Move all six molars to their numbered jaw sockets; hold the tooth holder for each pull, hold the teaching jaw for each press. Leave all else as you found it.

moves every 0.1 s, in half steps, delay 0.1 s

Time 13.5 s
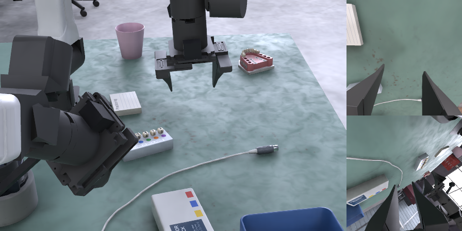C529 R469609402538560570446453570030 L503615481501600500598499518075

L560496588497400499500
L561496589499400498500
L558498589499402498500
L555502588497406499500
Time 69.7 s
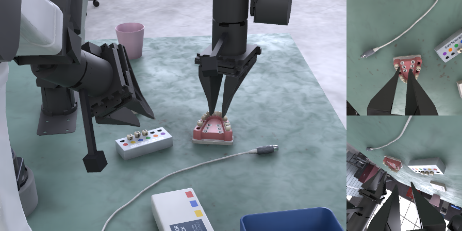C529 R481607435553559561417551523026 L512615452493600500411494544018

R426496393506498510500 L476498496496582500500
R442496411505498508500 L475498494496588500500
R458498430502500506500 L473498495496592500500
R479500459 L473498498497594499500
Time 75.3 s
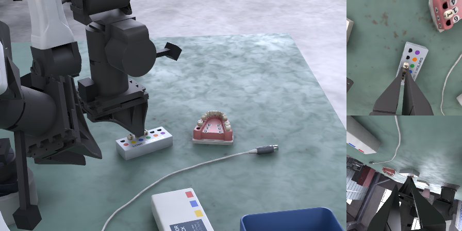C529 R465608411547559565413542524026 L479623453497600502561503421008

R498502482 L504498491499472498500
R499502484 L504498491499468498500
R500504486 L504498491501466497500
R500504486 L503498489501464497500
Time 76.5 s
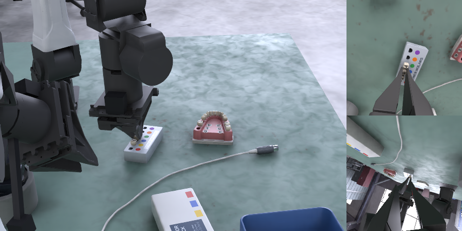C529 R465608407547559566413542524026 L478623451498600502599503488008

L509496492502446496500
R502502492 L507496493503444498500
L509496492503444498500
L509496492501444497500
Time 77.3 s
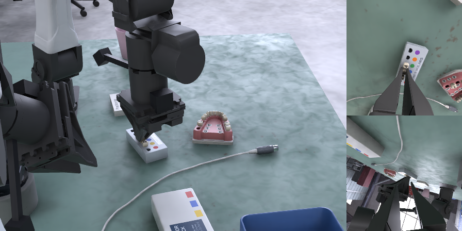C529 R464608406547559565413542524026 L480623448497600503581500559008

L510498496502440496500
R502502496 L511498498503440498500
R501502497 L511498498502442499500
L511498498502442499500
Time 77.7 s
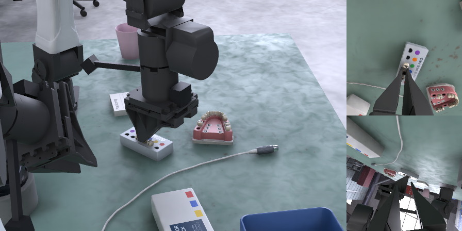C529 R464608406547559565413542524026 L481623448497600504552499585008

R502502499 L508498502503442498500
R501502502 L505498504503442498500
L505498504502444499500
R500500504 L505498504502444499500
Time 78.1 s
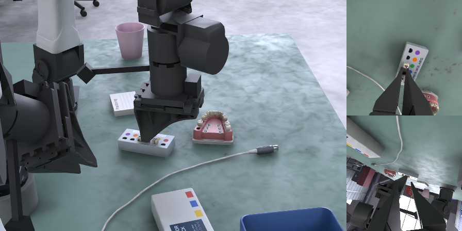C529 R464609406547560565413543524026 L482623448496600504516497599008

R502498506 L503498505502444499500
R498498508502498499500 L502498503502446499500
R496494509503498501500 L502498503502448499500
R499494510 L503498505502450499500
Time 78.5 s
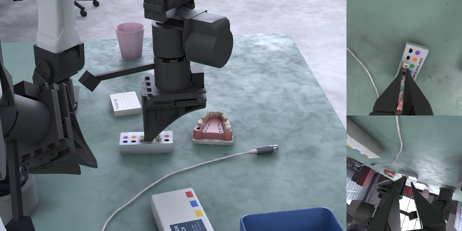C529 R464609407547560565413543524026 L483623448495600504480495598008

R497494511 L502498506502450499500
R499492513 L500498504502450499500
R499492513 L499498503502454499500
R500492514 L500498504500456500500
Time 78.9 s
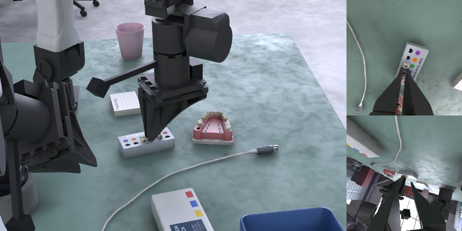C529 R464609408547560565413543524026 L484623448495600504450494586008

R500494514 L499498506500458500500
R501494516 L499498506500458500500
R501494516 L499498506502462499500
R502496522503498501500 L499498506500466500500
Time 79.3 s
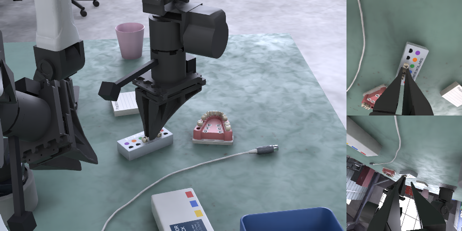C529 R465609409547560565413543524026 L484623449494600503428494569008

R508502550 L498498504500468500500
R514512583501496502500 L498498504500470500500
R520520622501494502500 L498498504502472499500
R524524643503492501500 L498498504500476500500
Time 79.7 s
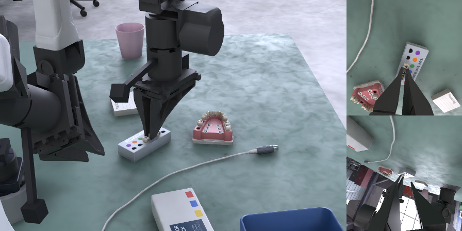C529 R466611420546560566412543522026 L484623450494600503416494554008

R523524639502494499500 L498496504500480500500
R523524615 L498496504500484500500
R516518570499496498500 L499498503500488500500
hold
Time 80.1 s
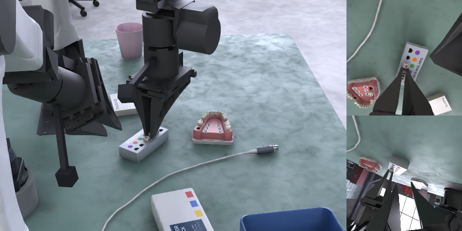C529 R470615444544559568412543520026 L484623450494600503410493543008

R503504508
hold
R503504508
R510516508
R516530511499500503500
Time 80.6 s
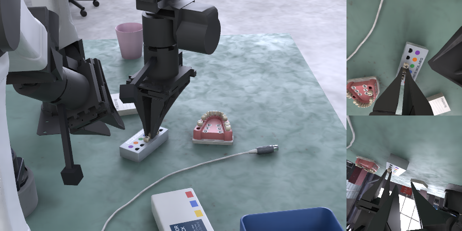C529 R471616445543559568412543519026 L484623450494600503410493542008

R519538512
R520542509498500501500
R516538507
R513536499497500499497
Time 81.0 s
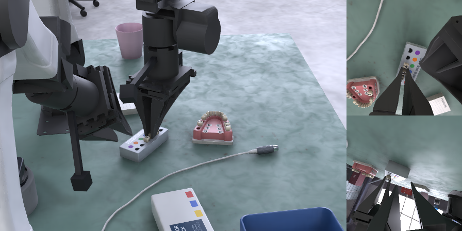C529 R474621448543559568411542519026 L484623450494600503410493542008

R505546482488498503496
R497562462478498507500 L498498501500500500500
R490588435464496511497 L502498499497508499500
R486610414454496513500 L502496496497514499500
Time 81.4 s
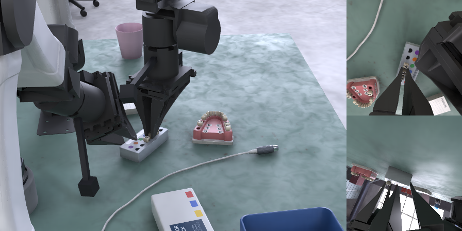C529 R475624448543559568411542520022 L484623450494600503410493542008

R486614410452496514497 L504496495498512501500
R486614407450496515500
R483628397444494516497 L504492495
R480642382438494518500 L503488493496500498500
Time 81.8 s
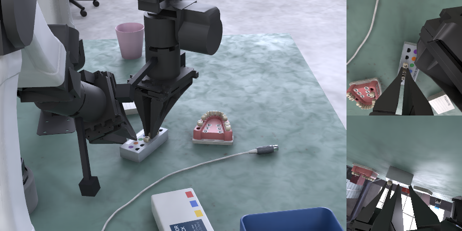C529 R475624448543559568411542520017 L484623450493600503413493548008

R477656366430496520500 L505482492
R473666352425496524500 L505478492493500497500
R474668349422496523500 L506476491
L507474489
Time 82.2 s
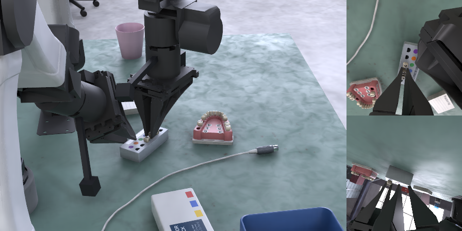C529 R475624448543559568411542519015 L484622450493600503413493549008

L505474490
R474664353425496524500 L505476492
R477648370433496521500 L504478495495500496500
R480630390442496517500 L502482496
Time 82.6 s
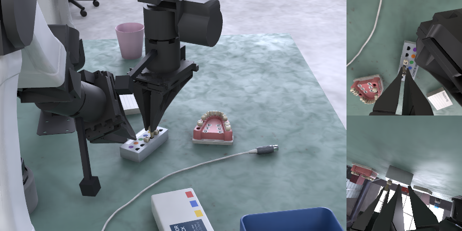C529 R475624448543559569411542519015 L485619450494600502413494549008

R482620400446496515500 L501478497500500500500
R484614406450496515500 L499476498
R485614408
L502490499
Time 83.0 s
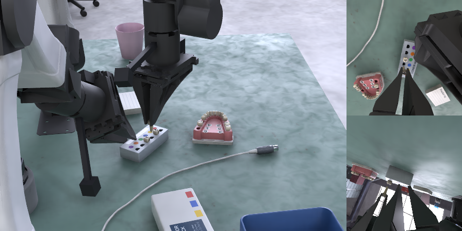C529 R475624449543558569411542520015 L484616450494600502413493549008

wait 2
R488580436464498511513 L486460511
R493546462478498507500 L473428524496498498500
R495514484489500502500 L466416529494498494500
R493482500500500500500 L470432524492498491500
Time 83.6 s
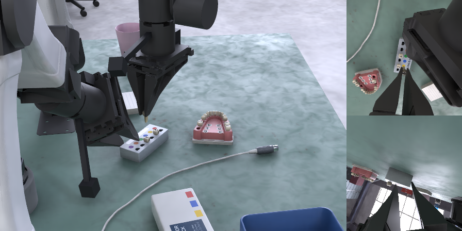C529 R475624448543559569411542520028 L482611452494600502413493548008

R481450496503500501500 L472456520490500492500
R467420485504500502497 L476470515490500492500
R475414457501496509500 L481482512491500494500
R498428433495492518500 L485490507494500494500
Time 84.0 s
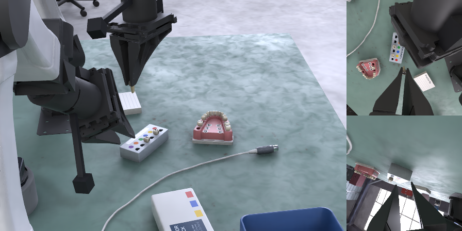C529 R472619446543560568411542519025 L477601456500600496412502548008

R522446441490486530500 L490494504495500496500
R543464466490484540500
R559482489488486552500 L500500500500500500500
R563492506491486560500 L503500501
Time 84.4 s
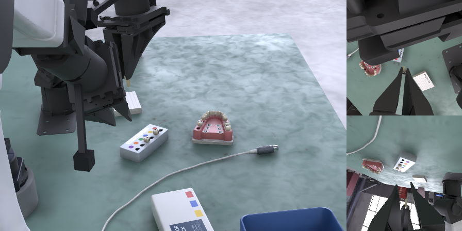C529 R476607437526569567404526510025 L476599457504600493412507548008

R572496524497486566500 L506504498504500502500
R580498533503488569500 L508508495505500504500
R588498539510490572500 L514514491507498507500
R590500542515494569500 L524518490508498509500
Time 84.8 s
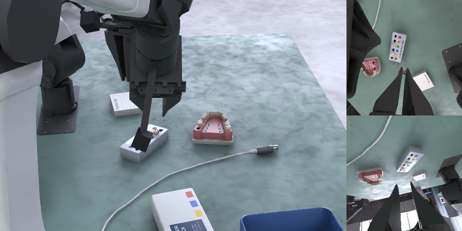C529 R489606441488574566401484500025 L476600456502600495412504548008

R591510551520498565500 L565528490510488508500
R590522561520500558500 L609538493508476505500
R590538576516502549500 L642554496504470500500
R587548585515502538500 L647562497502470496500
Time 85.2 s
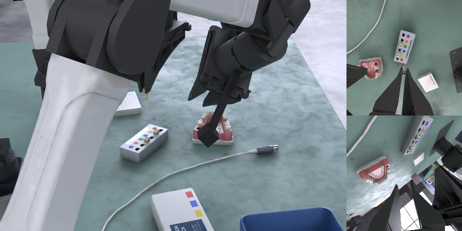C529 R505607451457553573417445492025 L486605455495600501409495541008

R557540556508502524500 L602548500502480496500
R523526521 L547524503
L512504504
hold
